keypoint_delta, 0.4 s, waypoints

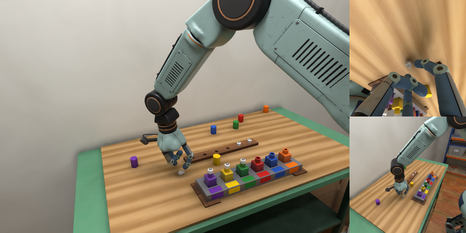R -20 473 622, 13 99 4, 61 -11 78, 36, tips 0 29 102, 21 12 147, -21 13 146. Base. Camera 1376, -3 42 91, 100 6 0

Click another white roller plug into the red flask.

R471506492592484495507491527t500500499i500500500m499500500 B500500500
